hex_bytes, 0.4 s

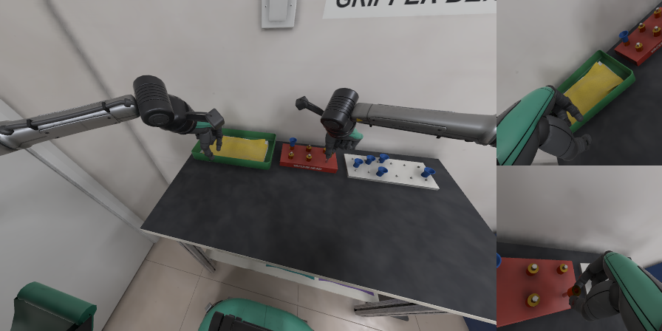R 247 374 393, 0 100 -1, 76 0 65, 3, tips 15 35 124, 16 61 125, 7 45 63, -10 42 56, -22 41 51. L -112 317 358, 0 100 0, -36 0 -93, 12, tips 15 -27 124, 15 -66 126, 6 -43 74, -10 -40 66, -21 -39 60. Base. Head 14 35. Camera 446, -4 73 68, 100 5 0

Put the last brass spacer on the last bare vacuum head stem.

800819833800800800FFF800800800800800800800800800800800800800800800800800800800800800DF1800800800800800800800800800800800800800800800800800800800800
